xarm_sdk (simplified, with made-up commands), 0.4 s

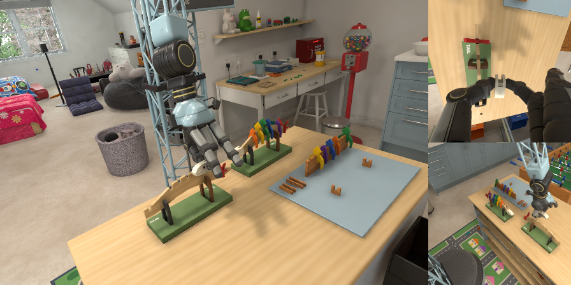R 685 -428 175, 27 -1 -96, 96 -3 27, 14, tips 0 -19 175, 30 105 172, 0 18 176, -30 95 176. Camera 1201 -792 542, -71 55 -44, 65 75 -10
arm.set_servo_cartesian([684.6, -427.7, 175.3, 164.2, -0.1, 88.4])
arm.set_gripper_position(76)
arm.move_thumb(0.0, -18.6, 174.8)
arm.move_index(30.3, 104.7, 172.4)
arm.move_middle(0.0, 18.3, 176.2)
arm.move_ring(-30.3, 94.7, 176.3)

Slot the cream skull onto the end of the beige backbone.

arm.set_servo_cartesian([654.9, -520.8, 184.5, 161.5, -0.2, 88.3])
arm.set_gripper_position(0)
arm.move_thumb(0.0, 7.7, 161.9)
arm.move_index(30.3, 108.9, 169.2)
arm.move_middle(0.0, -17.4, 157.7)
arm.move_ring(-30.3, 94.3, 176.5)
